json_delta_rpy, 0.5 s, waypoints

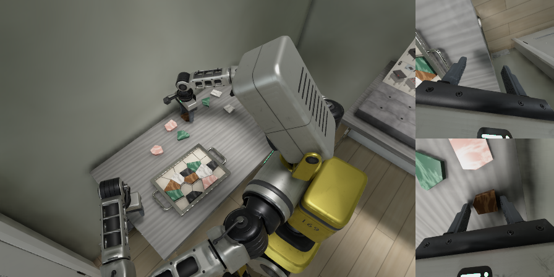R 586 -160 824, 0 0 -100, 96 -26 0, 61. L 410 338 882, 0 0 -100, 61 79 0, 71. Base. Camera 16 412 1766, 35 -46 -82, -79 -62 0

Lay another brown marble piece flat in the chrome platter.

{"right": {"position": {"x": 0.0, "y": 0.3, "z": 0.4}, "rotation": {"roll": 0.0, "pitch": 0.0, "yaw": -0.5}, "grip": 0.33}, "left": {"position": {"x": 1.8, "y": -1.5, "z": -0.1}, "rotation": {"roll": -0.2, "pitch": 0.5, "yaw": -0.5}, "grip": 0.60}}
